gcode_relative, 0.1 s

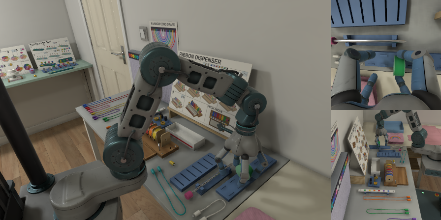R 564 -128 57, -10 -3 -99, 83 -55 -7, 82, tips 0 -50 157, 52 0 157, 0 52 158, -48 0 158. Base. Camera 157 -544 605, 33 82 -46, 91 -41 -9

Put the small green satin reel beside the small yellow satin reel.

G91 G1 X0.0 Y0.0 Z0.0 A0.0 B0.0 C0.0 S80.5
